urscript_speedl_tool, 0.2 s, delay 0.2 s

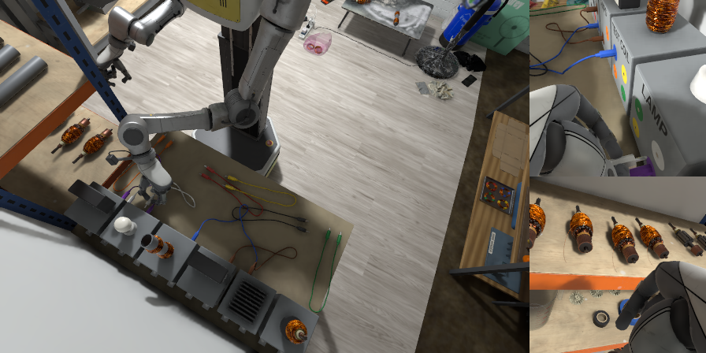R -510 874 757, 9 98 -19, -90 0 -44, 13, tips 16 30 122, 18 72 124, 7 47 80, -11 44 71. L -302 845 267, -40 84 -37, -87 -22 43, 0, tips 18 -40 122, 19 -63 124, 7 -49 67, -11 -47 60. Base. Camera 1720, 7 92 39, 100 -8 0

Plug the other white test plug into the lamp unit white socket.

speedl(in_tool([0.000, 0.000, 0.000, 0.00, 0.00, 0.00]), a=5) # right
rq_move(221) # right
set_thumb([0.000, 0.000, 0.000]) # right
set_index([0.000, 0.000, 0.000]) # right
set_middle([0.000, 0.000, 0.000]) # right
set_ring([0.000, 0.000, 0.000]) # right
speedl(in_tool([0.011, -0.002, 0.009, 0.03, -0.04, -0.01]), a=5) # left
rq_move(255) # left
set_thumb([0.000, 0.000, 0.000]) # left
set_index([0.000, 0.000, 0.000]) # left
set_middle([0.000, 0.000, 0.000]) # left
set_ring([0.000, 0.000, 0.000]) # left
set_base([0.000, 0.000, 0.00])
